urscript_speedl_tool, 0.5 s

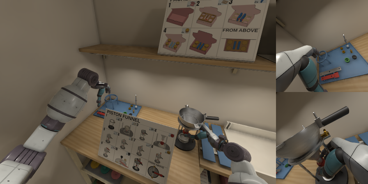R 328 601 475, -80 48 37, 42 1 91, 39, tips 22 28 153, 30 87 155, 6 88 154. L -254 468 671, -7 100 0, -13 -1 -99, 119, tips 22 30 142, 30 -146 143, 5 -146 144. Base. Camera 695, 0 52 85, 100 0 0

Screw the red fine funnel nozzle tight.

speedl(in_tool([0.002, -0.005, 0.001, -0.52, 0.01, 0.27]), a=5) # right
rq_move(172) # right
set_thumb([-0.002, 0.000, 0.000]) # right
set_index([0.000, 0.000, 0.000]) # right
set_middle([0.000, 0.000, 0.000]) # right
speedl(in_tool([0.000, 0.000, 0.000, 0.00, 0.00, 0.00]), a=5) # left
rq_move(0) # left
set_thumb([0.000, 0.000, 0.000]) # left
set_index([0.000, 0.000, 0.000]) # left
set_middle([0.000, 0.000, 0.000]) # left
set_base([0.000, 0.000, 0.000])
